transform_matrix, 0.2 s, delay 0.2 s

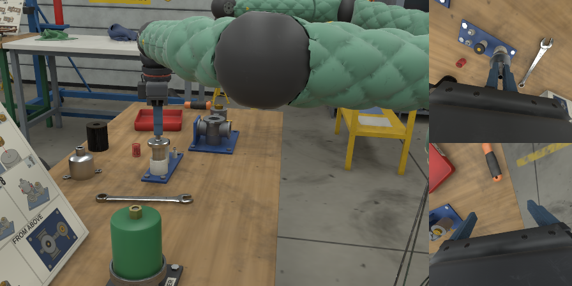R 821 -379 162, 0 0 -100, 0 -100 0, 110. L 810 201 122, 0 1 -100, -39 92 0, 11. Camera 399 1098 467, 27 -89 -36, -95 -30 2
right matrix: 1.000 -0.001 -0.002 0.821 -0.001 -1.000 0.000 -0.379 -0.002 0.000 -1.000 0.162; gripper: 0.110
left matrix: -0.919 -0.393 0.003 0.810 -0.393 0.919 0.005 0.201 -0.005 0.003 -1.000 0.122; gripper: 0.011

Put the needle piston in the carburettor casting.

right matrix: 1.000 -0.001 -0.001 0.822 -0.001 -1.000 -0.001 -0.378 -0.001 0.001 -1.000 0.162
left matrix: -0.919 -0.393 0.003 0.811 -0.393 0.919 0.004 0.200 -0.005 0.002 -1.000 0.166; gripper: 0.000
